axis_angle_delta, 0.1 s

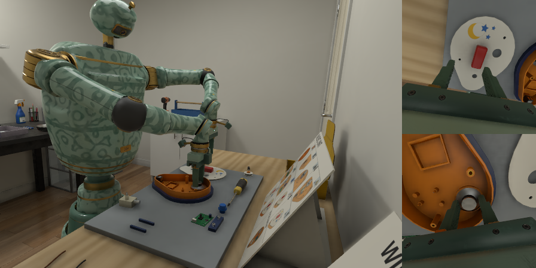R 451 54 804, 0 0 -100, -2 100 0, 37. L 407 248 861, 0 0 -100, 2 -100 0, 56. Base. Camera 795 -705 1150, -40 90 -19, 91 42 4

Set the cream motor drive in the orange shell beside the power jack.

right position: 0.0 -0.1 0.4; rotation: 0.88 -0.47 -0.11 0.1; gripper: 4.3
left position: 0.0 0.0 0.0
base: 0.0 0.0 0.0
